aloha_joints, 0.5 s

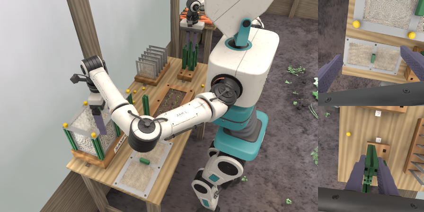R joints 116 69 -108 116 -79 92 -50, 393 -322 253, 0 0 -100, 100 9 0, 24. L joints 109 67 -93 94 -81 104 -127, 450 400 308, 0 0 -100, 42 -91 0, 128. Torso joints 382. Base. Camera -82 867 1025, 37 -61 -70, -87 -48 -4
[1.903, 1.165, -1.624, 1.635, -1.421, 1.812, -2.224, 1.00, 2.028, 1.198, -1.888, 2.017, -1.374, 1.601, -0.867, 0.18, 0.382, 0.000, 0.000, 0.000]

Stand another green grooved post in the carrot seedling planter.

[1.901, 1.166, -1.625, 1.636, -1.422, 1.810, -2.224, 1.00, 2.031, 0.857, -1.821, 2.148, -1.263, 1.497, -0.421, 0.00, 0.383, 0.000, 0.000, 0.000]
